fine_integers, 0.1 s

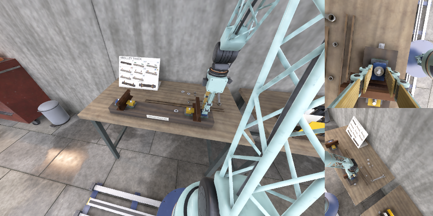R 464 -262 121, 0 0 -100, -86 51 0, 41. Base. Head -20 42. Camera 60 181 597, 70 -25 -67, -34 -94 0
46443,-26225,12080,-15531,27293,1,4067,0,0,0,-3440,7273

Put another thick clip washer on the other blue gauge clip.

46631,-26293,14680,-15527,27287,-19,4068,-7,-17,-1,-3433,7272
